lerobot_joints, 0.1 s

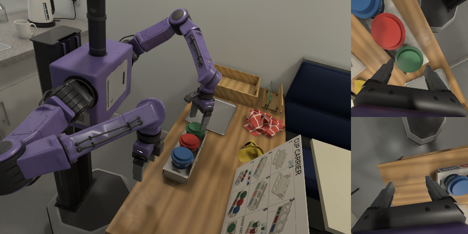R joints 141 84 56 135 63 121 -164, 351 -296 162, 0 0 -100, 13 99 0, 82. L joints 132 18 52 98 -28 -79 119, 478 56 137, 0 0 -100, -61 79 0, 80. Torso joints 668. Base. Camera 473 -804 739, -9 81 -58, 96 22 15
{"right_j1.pos": 140.8, "right_j2.pos": 83.8, "right_j3.pos": 55.7, "right_j4.pos": 134.6, "right_j5.pos": 63.3, "right_j6.pos": 121.5, "right_j7.pos": -164.2, "right_grip.pos": 87, "left_j1.pos": 131.6, "left_j2.pos": 18.1, "left_j3.pos": 52.0, "left_j4.pos": 98.4, "left_j5.pos": -28.2, "left_j6.pos": -79.3, "left_j7.pos": 118.5, "left_grip.pos": 85, "t1.pos": 667.9, "forward.pos": 0.0, "left.pos": 0.0, "turn_left.pos": 0.0}

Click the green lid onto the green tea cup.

{"right_j1.pos": 140.8, "right_j2.pos": 83.6, "right_j3.pos": 55.8, "right_j4.pos": 134.5, "right_j5.pos": 63.4, "right_j6.pos": 121.5, "right_j7.pos": -164.1, "right_grip.pos": 87, "left_j1.pos": 137.0, "left_j2.pos": 22.1, "left_j3.pos": 53.1, "left_j4.pos": 96.9, "left_j5.pos": -21.3, "left_j6.pos": -88.4, "left_j7.pos": 117.5, "left_grip.pos": 85, "t1.pos": 667.2, "forward.pos": 0.0, "left.pos": 0.0, "turn_left.pos": 0.0}
